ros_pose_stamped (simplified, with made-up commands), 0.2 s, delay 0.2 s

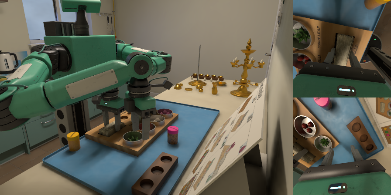R 610 -311 107, 0 0 -100, 87 -50 0, 57. L 420 -229 41, 0 0 -100, -100 0 0, 47. Camera 908 -773 401, -49 82 -32, 86 51 -1
right_pose: {position: {x: 0.6098, y: -0.3115, z: 0.1066}, orientation: {x: 0.865, y: 0.501, z: 0.001, w: 0.001}}
right_gripper: {position: 0.0571}
left_pose: {position: {x: 0.4198, y: -0.2292, z: 0.0415}, orientation: {x: 0.707, y: -0.707, z: -0.001, w: 0.000}}
left_gripper: {position: 0.0469}

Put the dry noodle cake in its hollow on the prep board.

left_pose: {position: {x: 0.4202, y: -0.2295, z: 0.0408}, orientation: {x: 0.708, y: -0.707, z: 0.000, w: 0.000}}
left_gripper: {position: 0.0619}
